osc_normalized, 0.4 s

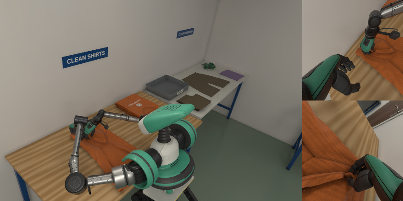R 681 54 836, 27 -19 -95, 14 98 -16, 17, tips 15 32 124, 21 63 126, 4 65 125, -14 68 123, -29 69 111. L 555 215 1019, -1 0 -100, -94 34 1, 47, tips 15 -16 124, 21 -78 125, 4 -78 126, -13 -78 121, -27 -80 109. Base. Camera -381 822 1964, 49 -70 -51, -77 -63 11

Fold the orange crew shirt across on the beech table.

[-0.022, 0.116, 0.059, 0.070, -0.003, -0.007, 0.02, 0.000, -0.018, 0.000, 0.001, 0.027, -0.006, -0.001, 0.026, -0.001, 0.003, 0.010, -0.003, 0.003, 0.026, -0.002, 0.000, 0.000, 0.000, 0.000, 0.000, 0.000, 0.02, 0.000, 0.000, 0.000, 0.000, 0.000, 0.000, 0.000, 0.000, 0.000, 0.000, 0.000, 0.000, 0.000, 0.000, 0.000, 0.000, 0.000, 0.000]
